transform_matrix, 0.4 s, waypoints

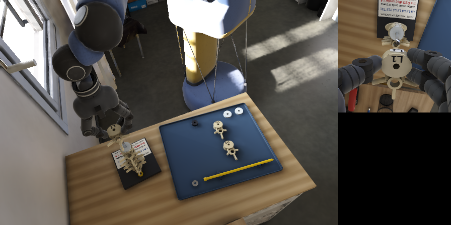R 328 -1046 371, 0 0 -100, 35 94 0, 33, tips 0 -28 176, 15 26 178, -15 28 178. Base. Camera 742 -1154 935, -46 37 -81, 74 67 -11
matrix: -0.936 0.353 0.001 0.328 0.353 0.936 -0.002 -1.046 -0.002 -0.002 -1.000 0.371; gripper: 0.033; thumb: 0.000 -0.028 0.176; index: 0.015 0.026 0.178; middle: -0.015 0.028 0.178
base: 0.000 0.000 0.000

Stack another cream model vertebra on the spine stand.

matrix: -0.935 0.353 0.019 0.314 0.353 0.936 -0.001 -1.039 -0.019 0.005 -1.000 0.362; gripper: 0.018; thumb: 0.000 -0.013 0.171; index: 0.015 0.015 0.174; middle: -0.015 0.016 0.174
base: 0.000 0.000 -0.001
